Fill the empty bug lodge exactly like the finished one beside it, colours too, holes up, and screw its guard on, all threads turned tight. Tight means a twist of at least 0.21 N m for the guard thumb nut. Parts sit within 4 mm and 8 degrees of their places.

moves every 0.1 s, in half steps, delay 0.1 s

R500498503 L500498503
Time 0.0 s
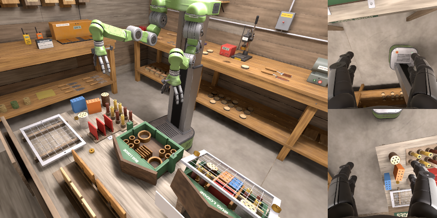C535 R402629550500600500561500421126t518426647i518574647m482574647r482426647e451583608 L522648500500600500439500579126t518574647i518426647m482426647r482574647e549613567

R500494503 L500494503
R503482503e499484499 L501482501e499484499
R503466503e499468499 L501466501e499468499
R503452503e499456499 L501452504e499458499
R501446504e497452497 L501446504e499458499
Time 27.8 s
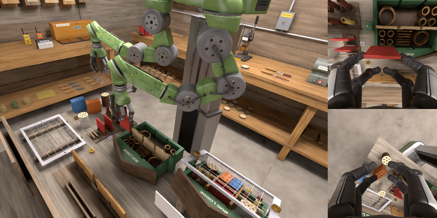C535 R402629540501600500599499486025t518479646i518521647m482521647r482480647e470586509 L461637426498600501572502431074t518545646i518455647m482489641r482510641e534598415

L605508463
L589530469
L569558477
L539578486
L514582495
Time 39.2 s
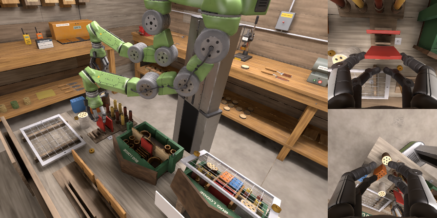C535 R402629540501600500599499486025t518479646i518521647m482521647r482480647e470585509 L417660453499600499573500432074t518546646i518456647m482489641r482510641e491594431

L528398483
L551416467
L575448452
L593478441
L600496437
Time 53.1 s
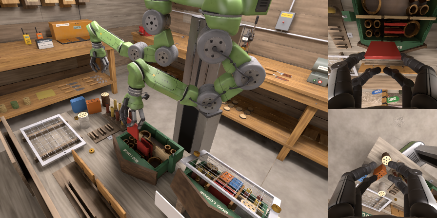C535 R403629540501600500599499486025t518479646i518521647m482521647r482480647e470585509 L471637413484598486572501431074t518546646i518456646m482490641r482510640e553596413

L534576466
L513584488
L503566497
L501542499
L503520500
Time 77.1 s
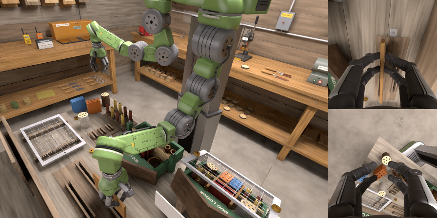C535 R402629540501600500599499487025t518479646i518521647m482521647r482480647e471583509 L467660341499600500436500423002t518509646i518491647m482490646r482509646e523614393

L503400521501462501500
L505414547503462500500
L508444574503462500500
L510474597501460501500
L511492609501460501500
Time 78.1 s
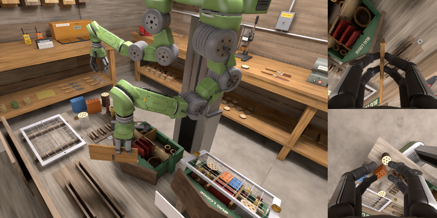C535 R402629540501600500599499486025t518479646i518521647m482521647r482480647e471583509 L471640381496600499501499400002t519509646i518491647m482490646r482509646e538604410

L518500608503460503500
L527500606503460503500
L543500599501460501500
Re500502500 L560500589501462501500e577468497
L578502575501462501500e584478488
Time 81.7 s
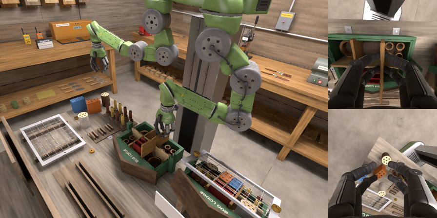C535 R403629540501600500599499487025t518479646i518521647m482521647r482480647e471583509 L510659425498600500573502431002t518509646i518491647m482491646r482509646e583608402

L499508496
L500506497
Lt500477487i500537474
hold
hold
L501508499
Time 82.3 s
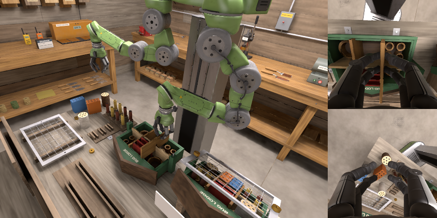C535 R403629540501600500599500487025t518479646i518521647m482521647r482480647e471583509 L509660424500600502573502431002t518509646i518491646m482491646r482509646e583609405

L500518497
L500522497500500503500
L500524500
L500536500
L501546499500500500500
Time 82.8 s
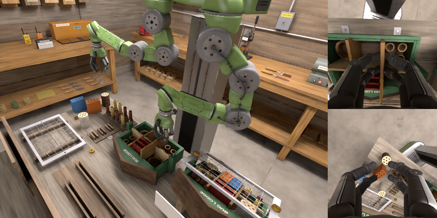C535 R403629540501600500599499487025t518479646i518521647m482521647r482480647e471583509 L509665424499600502573502431002t519509646i518491646m482491646r482509646e584610405

L501540499
L500526500
L501514499
hold
hold
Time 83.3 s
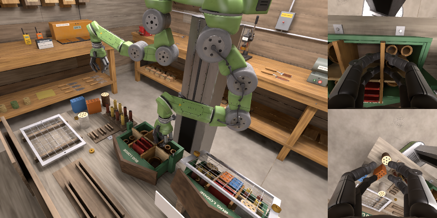C535 R403629540501600500599499487025t518479646i518521647m482521647r482480647e471583509 L509673424499600502573502431002t519509646i518491646m482491646r482509646e584611405

hold
Lt500482491i500529483m500529483r500473484
Lt500494498i500511496m500511496r500490496
Lt500501500i500499500m500499500r500501500
Lt500501500
Lt500501500i500499500m500499500r500501500
Lt500502500i500498500m500498500r500501500
Lt500504500i500495500m500495500r500504500
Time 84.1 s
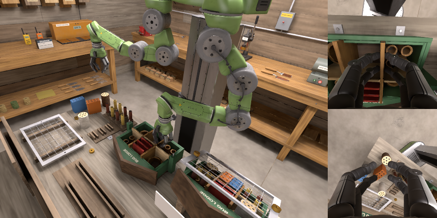C535 R403629540501600500599499487025t518479646i518521647m482521647r482480647e471583509 L509673424499600502573502431007t519511646i518488647m482488647r482511646e584611405

Lt500505500r500505500
Lt500503500
hold
hold
hold
hold
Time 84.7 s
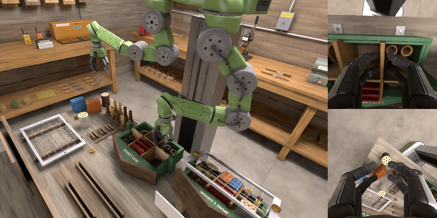C535 R403629540501600500599499486025t518479646i518521647m482521647r482480647e471583509 L509673424499600502573502431017t519516646i518483647m482483647r482517647e584611405

L503486500
L500468500
L494442497
L483424491
L449428474499500499500
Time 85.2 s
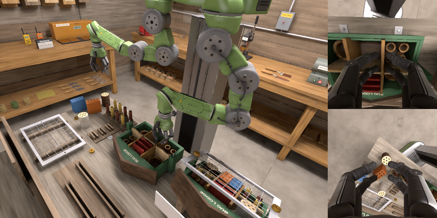C535 R403629540501600500599499487025t518479646i518521647m482521647r482480647e471583509 L508664423499600502573503431017t519516646i518483647m482483647r482517647e584610405

L413444456
L392452445
L388454443497500500500
L397458448496500498500
L415464456
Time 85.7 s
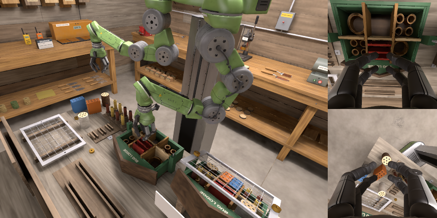C535 R402629540501600500599499486025t518479646i518521647m482521647r482480647e471583509 L483650411500600501573501431017t519516646i518483647m482483647r482517647e560612415

L442474469
L467484482
L486490491
hold
hold
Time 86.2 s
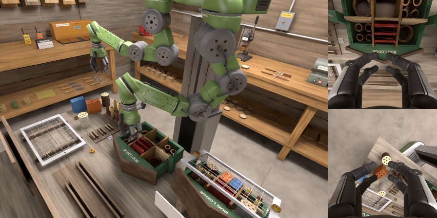C535 R402629540501600500599499487025t518479646i518521647m482521647r482480647e471583509 L471645405501600501573500431017t519516646i518483647m482483647r482517647e543608414

hold
hold
B497500500
L503500500 B489499500
B476499500
B463498501
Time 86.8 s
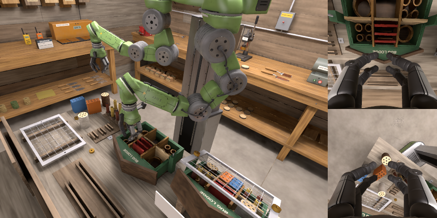C535 R403629541501600500599499487025t518479646i518521647m482521647r482480647e472583510 L472645406501600501573500431017t519516646i518483647m482483647r482517647e545608415

B453498501
B445498501
B440498500
B438497501
B439497501
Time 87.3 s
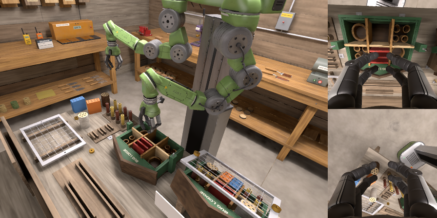C535 R426629555500600500599500487025t518479646i518521647m482521647r482479647e494583524 L495645421500600500573500431017t519516646i518483647m482483647r482517647e567608429

B443497501
B450498500
B458498500
B469499500
B481499501
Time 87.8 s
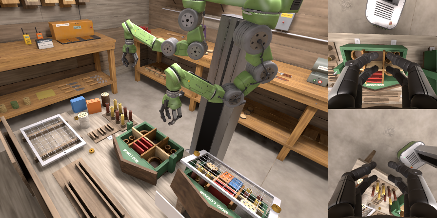C535 R449629571500600500599500487025t518479646i518521647m482521647r482479647e517583540 L519645437500600500573500432017t519516646i518483647m482483647r482517647e590609445

hold
hold
hold
hold
hold
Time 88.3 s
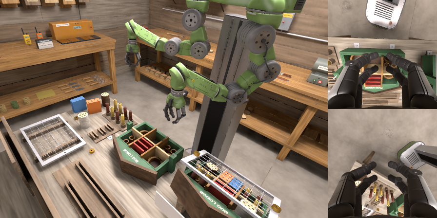C535 R452629573501600500599499487025t518479646i518521647m482521647r482479647e521583542 L522645439500600500573500432017t519516646i518483647m482483647r482517647e594609448

hold
hold
hold
hold
hold
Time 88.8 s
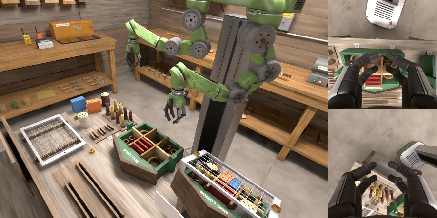C535 R453629574500600500599500487025t518479646i518521647m482521647r482479647e521583543 L523645439500600500573500432017t519516646i518483647m482483647r482517647e594609448

R498506486503500500500 L501498483t500501500i500499500m500499500r500501500
R500514470506498500500e505522487 L503496465500498500500t500507500i500494500m500494500r500506500e496490498
R498526445510496499500e511530476 L504492436500496500500t500512500i500488500m500488500r500512500e493484495
R496540419514496498500e515530469 L509490410500494500500t500516500i500484500m500484500r500516500
R493552398518496499500 L514486386499492501500t500517500i500482500m500482500r500518500
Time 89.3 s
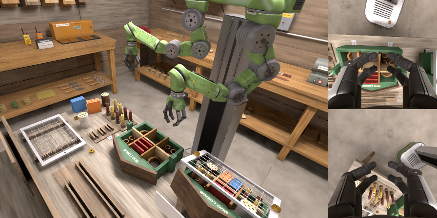C535 R451632567501600504599499488025t518479646i518521647m482521647r482479647e522587540 L522644432501600501574500433029t519523647i518478647m482478647r482522647e593607447

R490558386520494498500 L522486373499490501500t500515500i500484500m500484500r500516500
R490556381521494499500 L533484371499490501500
R493554378521494499500 L546482376499492499500
R501546377520494501500 L558480381497492500500
R509536374518492499500 L571480388497492500500
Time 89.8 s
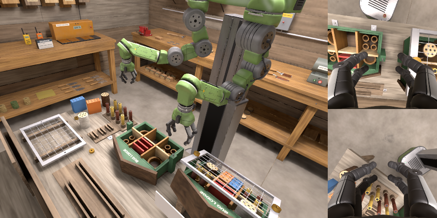C535 R449647538502597523600499493025t518479646i518521647m482521647r482479647e524595530 L528641400500600501579501439069t519543647i518458647m482458647r482542647e587604442

R521524372518492499500 L583480396497490500500
R528514371520494501500 L591480404499490499500
R533506371520494501500 L600480410499490499500
R536502374518494499500 L606482421497492500500
R533514391514494501500 L612482429497492500500
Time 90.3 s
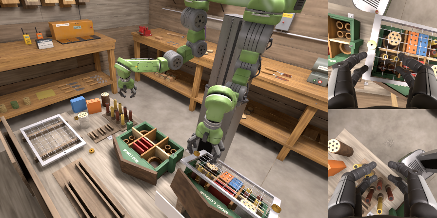C535 R454653504500591542600500499025t518479646i518521647m482521647r482479647e520596517 L550636373500600502584501446069t519543647i518457647m482457647r482543647e587601434

R526530416511496500500 L616482437497492497500
R516536452 L620482441497490497500
R506532483 L618482445499490499500
R501518501 L609482450499492499500
L596484457499494499500
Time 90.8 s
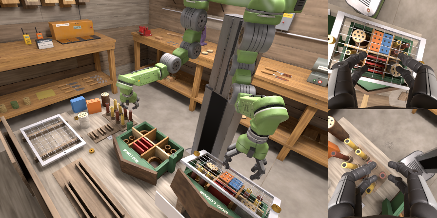C535 R459660485499586551600500502025t518479646i518521647m482521647r482479647e516597506 L580632355499600501588501453069t519543647i518457647m482457647r482543647e592597426

L569488469499496499500
R500500503 L543492482499496499500
L520494492
hold
Le498468515
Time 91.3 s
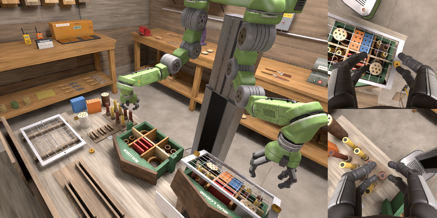C535 R459661485499586550600500502025t518479646i518521647m482521647r482479647e516598506 L597630347499600501590501456069t519543647i518457647m482457647r482543647e596594419

L498498504499500499500
hold
hold
hold
hold
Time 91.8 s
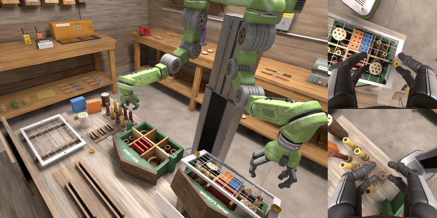C535 R459661485499587550600500502025t518479646i518521647m482521647r482479647e516598506 L597629347500600500590500456069t519543647i518457647m482457647r482543647e596595419

hold
R500500506 L500498506
R498500507
L500498506
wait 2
R501512501
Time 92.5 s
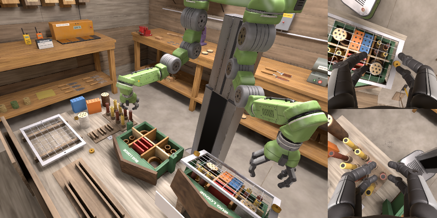C535 R459661486499587550600500502025t518479646i518521647m482521647r482479647e516598506 L596630347500600500590500456069t519543647i518457647m482457647r482543647e596595419

R503524503
R503530503
R501528504
R501518504
hold
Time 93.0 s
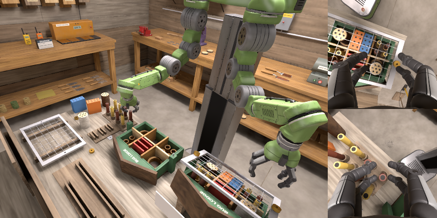C535 R459667486499586550600500502025t518479646i518521647m482521647r482479647e516600506 L596630347500600500590500456069t519543647i518457647m482457647r482543647e596595419

hold
Rt500502500i500497500m500497500r500503500
Rt500504500i500495500m500495500r500505500
Rt500504500i500495500m500495500r500505500
Rt500504500i500495500m500495500r500505500
Rt500504500i500495500m500499500r500501500
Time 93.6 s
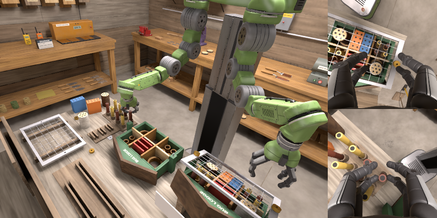C535 R459667486499587550600500502018t518483646i518517647m482517647r482483647e516601506 L596629347500600500590500456069t519543647i518457647m482457647r482543647e596595419

Rt500504501i500495500
Rt500504500i500495500
Rt500505500i500495500
Rt500505500i500495500
Rt500505500i500495500
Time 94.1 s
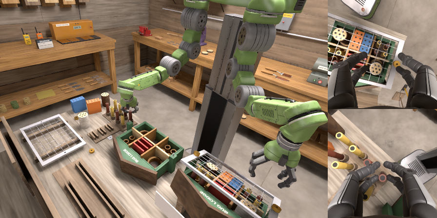C535 R459667486499587550600500502005t518489647i518510647m482517647r482483647e516601506 L596629347500600500590500456069t519543647i518457647m482457647r482543647e596595419

Rt500505500i500496500
Rt500502499i500496498m500494498r500506498
Rt500505497i500491495m500489496r500511496
Rt500502498i500495497m500494498r500506498
hold
Rt500502499
hold
R501496501
R501484501
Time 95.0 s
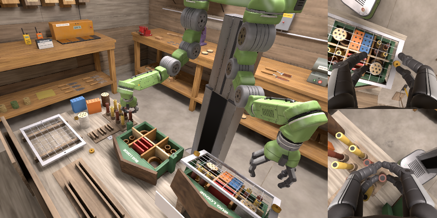C535 R459667486499587550600500502000t518493646i518506646m482516647r482484647e516601506 L596629347500600500590500456069t519543647i518457647m482457647r482543647e596595419

R500468503500498500500
R500444503500496500500
R501422504500492500500
R503402503500486500500t500502499i500497498
R504394499500480500500
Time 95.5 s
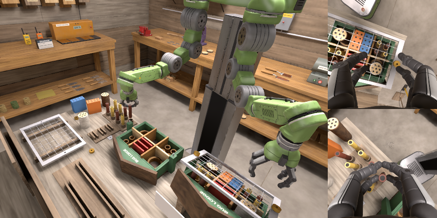C535 R459654486496587550600500507000t518493646i518506646m482516647r482484647e517596507 L596630347500600500590500456069t519543647i518457647m482457647r482543647e596595419

R521402481501478499500
R541420459501476499500
R562452437501476499500
R574482426501478499500 L501498501
R579498421501478499500
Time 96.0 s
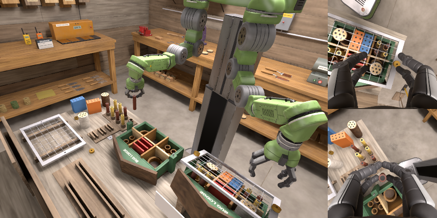C535 R468634476486587548596500528000t518493646i518506646m482516647r482484647e524584507 L596629347500600500590500456069t519543647i518457647m482457647r482543647e596595419

R579498421500478500500
R579500421500478500500i500496499
R579500421499478499500
R582500421499476499500
R581500420499476499500
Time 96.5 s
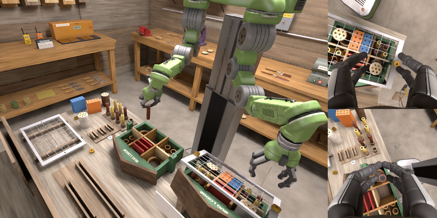C535 R489634453476586545588500547000t518493646i518506646m482516647r482484647e531582499 L596629347500600500590500456069t519543647i518457647m482457647r482543647e596595419

R579500421499478499500
R581498420499478499500
R581500420499476499500
R579502421497476500500
R574516426497480500500
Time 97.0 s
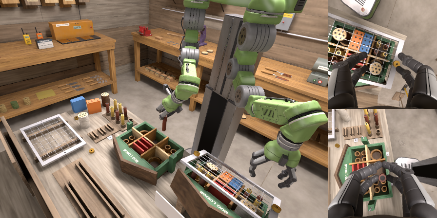C535 R510634431467586539576500565000t518493646i518506646m482516647r482484647e538580485 L596629347500600500590500456069t519543647i518457647m482457647r482543647e596595419

R562536437497484497500
R538562462497490497500
R515578486
R503568500
R498546504
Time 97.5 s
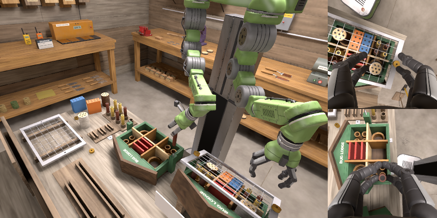C535 R522648419464586535569499572000t518493646i518506646m482516647r482484647e544587475 L597630347500600500590500456069t519543647i518457647m482457647r482543647e596595419

R498522504
hold
hold
hold
hold
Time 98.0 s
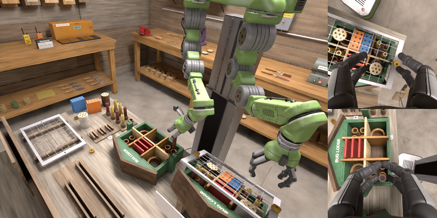C535 R521652419464587534569500572000t518493646i518506646m482516647r482484647e544591475 L597629347500600500590500456069t519543647i518457647m482457647r482543647e596595419

hold
hold
R501508501
R503518500
R506522500
R503520500
